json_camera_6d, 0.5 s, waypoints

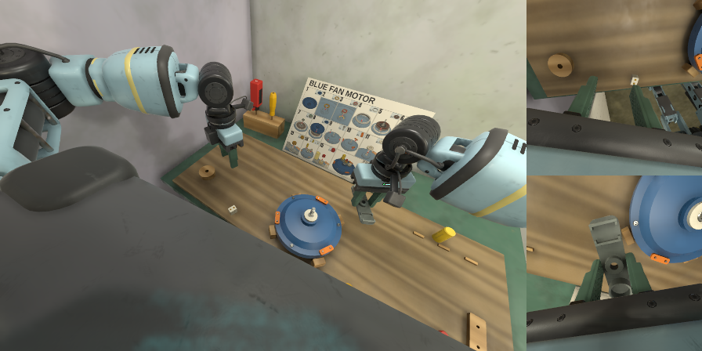R 266 69 500, 0 65 76, -100 -6 4, 33. L -99 -52 548, -1 65 76, 56 64 -53, 47. Base. Camera 576, 0 -64 -77
{"right": {"position": [0.266, 0.069, 0.500], "rotation": [-0.072, 0.759, -0.647, -0.997, -0.057, 0.043], "gripper": 0.033}, "left": {"position": [-0.099, -0.052, 0.548], "rotation": [0.828, -0.425, 0.366, 0.561, 0.635, -0.531], "gripper": 0.047}, "base": [0.000, 0.000, 0.000]}

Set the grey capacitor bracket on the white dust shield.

{"right": {"position": [0.186, 0.057, 0.472], "rotation": [0.500, 0.659, -0.562, -0.866, 0.380, -0.325], "gripper": 0.029}, "left": {"position": [-0.099, -0.052, 0.548], "rotation": [0.828, -0.425, 0.366, 0.561, 0.635, -0.531], "gripper": 0.047}, "base": [0.000, 0.000, 0.000]}
